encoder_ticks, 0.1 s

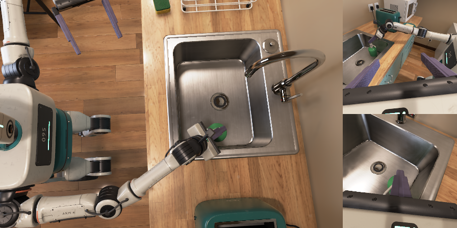R joints 85 2 -59 40 -123 58 7, 782 -4 172, 65 33 -68, 46 -89 0, 0. L joints 21 104 16 102 -22 77 -28, 367 268 420, 32 -82 -47, -86 -46 21, 128. Torso joints 214. Camera 573 -99 1094, 1 18 -98, 100 -6 0
3013,2072,1373,2507,654,2711,2126,0,2281,3230,2226,3209,1796,2920,1725,128,214

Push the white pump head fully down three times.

2990,2078,1365,2516,648,2692,2130,0,2279,3230,2226,3209,1796,2919,1723,128,214
